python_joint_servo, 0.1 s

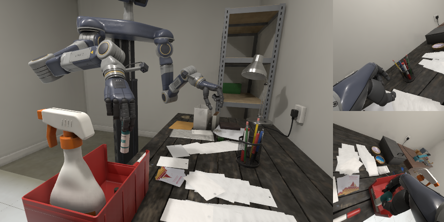R joints 39 65 -78 82 38 -70 43, 614 -190 184, 0 0 -100, 100 -4 0, 17, tips 15 28 125, 24 60 125, 6 60 125, -9 41 57, -22 41 52. L joints 70 10 -71 115 -11 -62 36, 519 257 193, 41 -3 -91, -83 -43 -36, 21, tips 15 -22 125, 15 -72 126, 6 -44 74, -10 -40 66, -22 -39 59. Torso joints 607. Camera 1085 -314 338, -85 47 -22, 48 88 2
right.servo_j([0.687, 1.126, -1.354, 1.430, 0.671, -1.215, 0.745])
right.gripper.move(0.017)
right.move_thumb(0.015, 0.028, 0.125)
right.move_index(0.024, 0.060, 0.125)
right.move_middle(0.006, 0.060, 0.125)
right.move_ring(-0.009, 0.041, 0.057)
right.move_little(-0.022, 0.041, 0.052)
left.servo_j([1.214, 0.172, -1.240, 2.009, -0.193, -1.088, 0.624])
left.gripper.move(0.021)
left.move_thumb(0.015, -0.022, 0.125)
left.move_index(0.015, -0.072, 0.126)
left.move_middle(0.006, -0.044, 0.074)
left.move_ring(-0.010, -0.040, 0.066)
left.move_little(-0.022, -0.039, 0.059)
torso.move(0.607)

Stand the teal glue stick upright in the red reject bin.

right.servo_j([0.683, 1.159, -1.324, 1.269, 0.761, -1.105, 0.581])
right.gripper.move(0.003)
right.move_thumb(0.017, 0.046, 0.120)
right.move_index(0.022, 0.051, 0.122)
right.move_middle(0.006, 0.052, 0.122)
right.move_ring(-0.010, 0.042, 0.056)
right.move_little(-0.021, 0.041, 0.051)
left.servo_j([1.214, 0.171, -1.241, 2.008, -0.193, -1.088, 0.624])
left.gripper.move(0.020)
left.move_index(0.014, -0.072, 0.126)
left.move_middle(0.006, -0.043, 0.074)
